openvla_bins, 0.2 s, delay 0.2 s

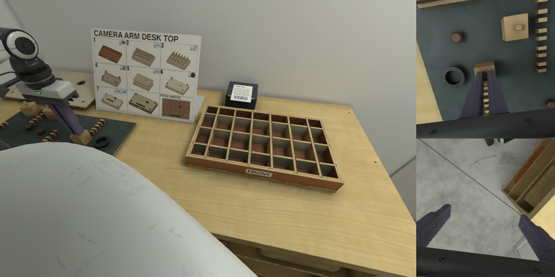R 451 301 132, 0 69 72, -28 -69 66, 128. L -424 -28 586, 0 69 72, -98 -14 14, 9. Base. Head 41 46. Camera 465, 0 -69 -72

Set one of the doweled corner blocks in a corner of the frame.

128 128 128 128 128 128 255 128 115 115 128 128 128 0 128 128 128 128 128
